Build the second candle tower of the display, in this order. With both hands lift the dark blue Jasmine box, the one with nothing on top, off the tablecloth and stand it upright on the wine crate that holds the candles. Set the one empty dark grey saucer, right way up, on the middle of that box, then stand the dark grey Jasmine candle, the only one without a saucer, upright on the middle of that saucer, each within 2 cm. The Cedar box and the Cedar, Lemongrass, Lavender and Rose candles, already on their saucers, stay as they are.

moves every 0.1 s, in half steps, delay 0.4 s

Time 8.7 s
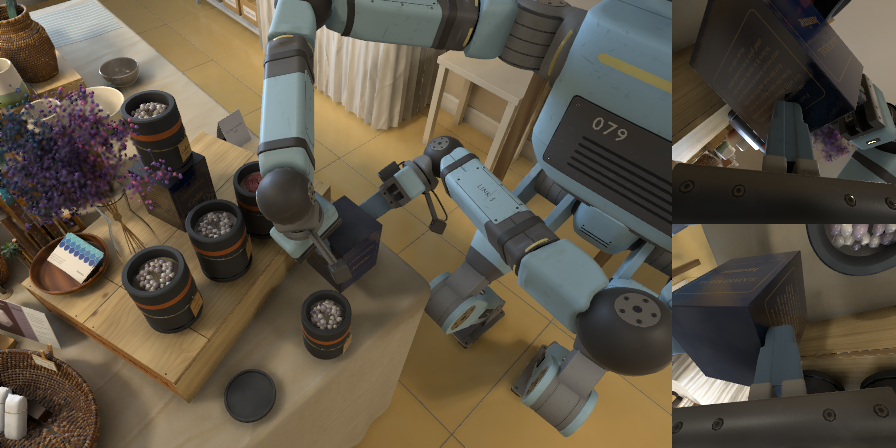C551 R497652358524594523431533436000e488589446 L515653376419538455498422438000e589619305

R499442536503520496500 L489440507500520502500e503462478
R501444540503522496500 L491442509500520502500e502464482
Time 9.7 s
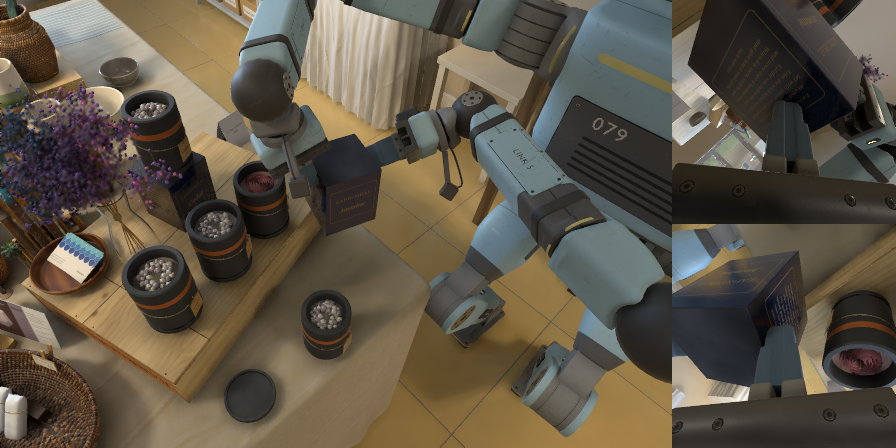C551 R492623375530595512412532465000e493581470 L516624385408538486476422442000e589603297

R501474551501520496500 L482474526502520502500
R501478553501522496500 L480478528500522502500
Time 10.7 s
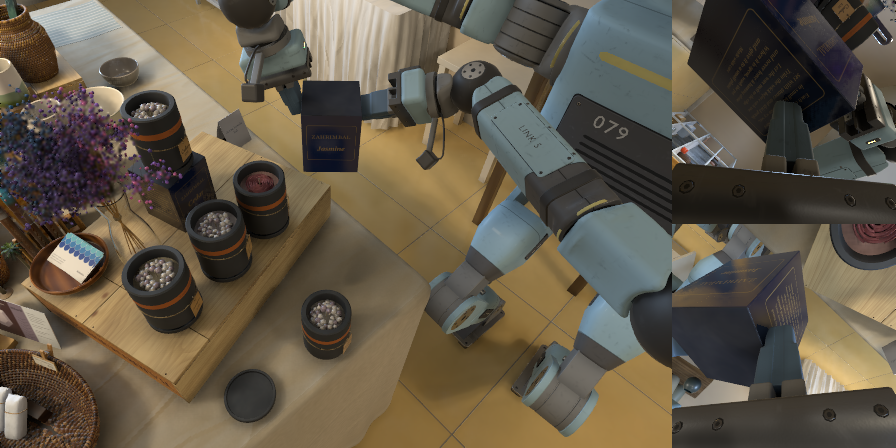C551 R486612402533595499406533504000e504586497 L512613402411537525455422457000e589598298

R484540514499522496500 L456540498500522500500
R483542506499520496500 L455542492502522500500
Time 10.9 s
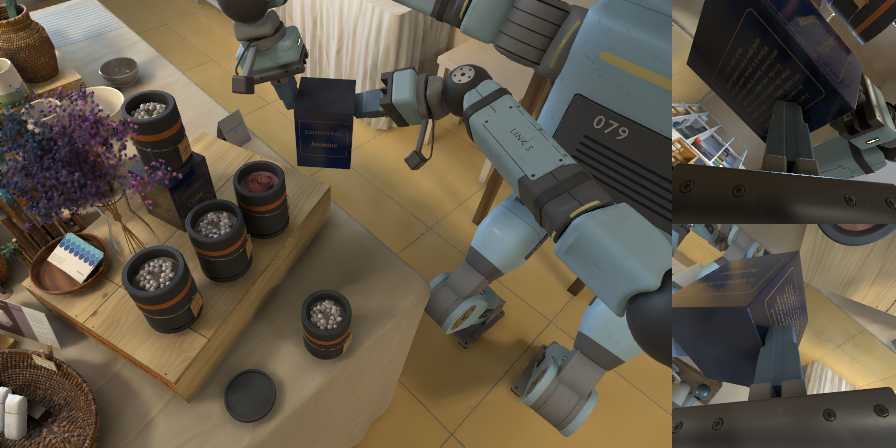C551 R483614407533594496406533512000e506588501 L509615405413537533451422461000e589600298

R484546500499520496500 L455546488502520502500
R485548494498520498500 L456550484500520502500
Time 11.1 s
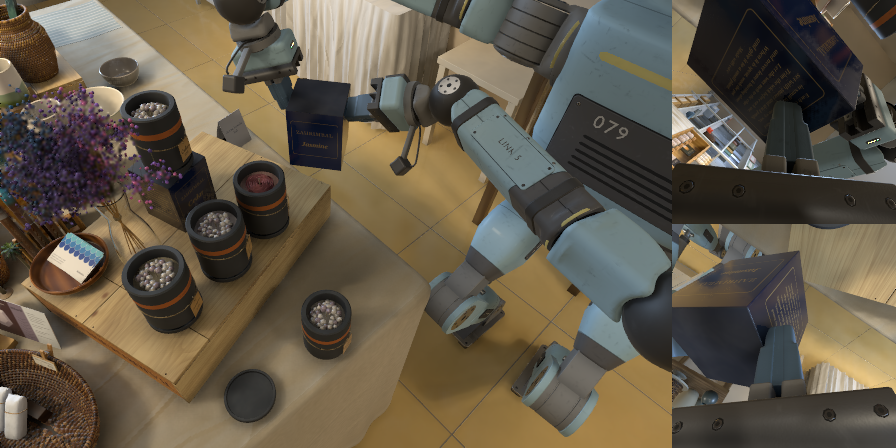C551 R480618410532595493408532520000e508590504 L506619406416537540449422465000e589601298

R487550490498520498500 L458550482500520500500
R491550489499518496500 L462550483500518500500
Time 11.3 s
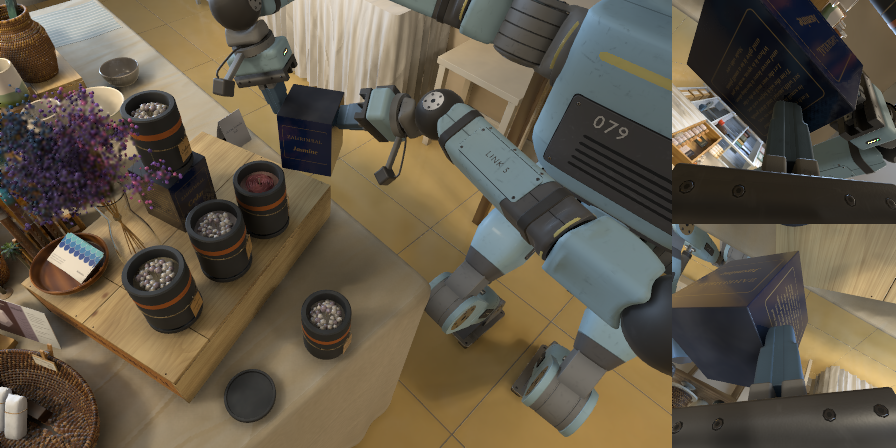C551 R477623412531594490410533528000e509592505 L502624406420537547446422470000e589602297

R497548490499514496500 L469546488500514500500
R505538493 L480536497
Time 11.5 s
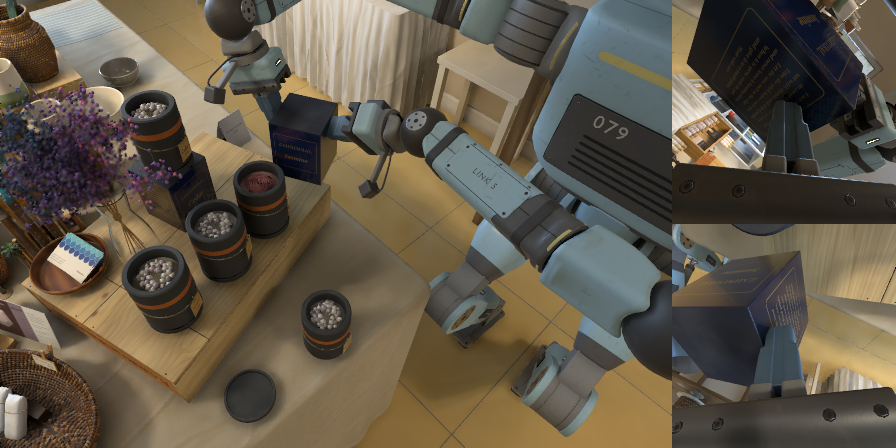C551 R474628412531594488412533535000e509593505 L499629404424537554444422474000e590602296

R511524493498502498500 L489524505
R513514492 L493516507500500502500
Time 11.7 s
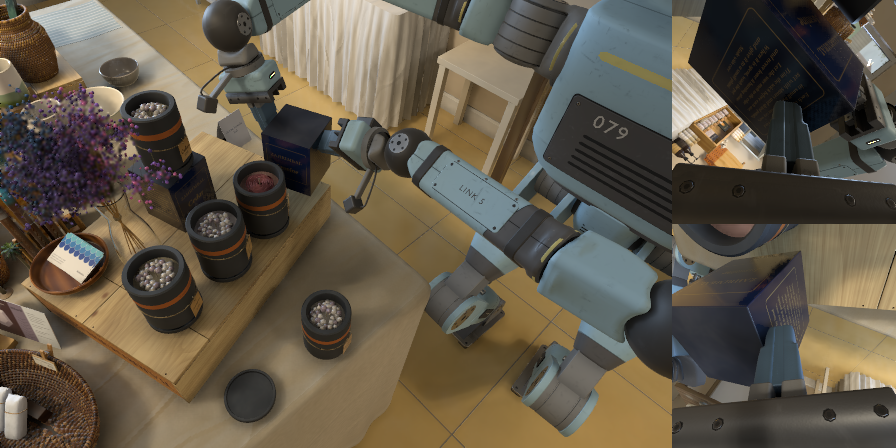C551 R472634412529594485416533542000e509594505 L495635401429537560441422479000e589599297

R511510491 L491510507
hold
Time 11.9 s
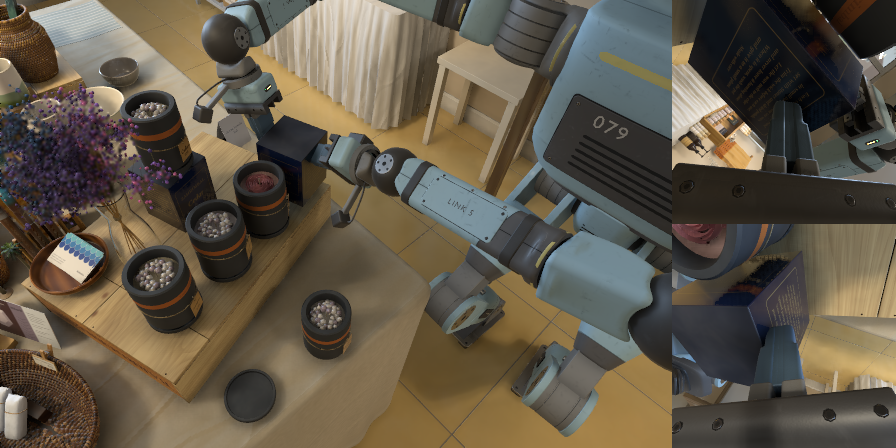C551 R470640412529594484418533546000e509595505 L493640400432537563440422481000e589599298

R511504493
hold
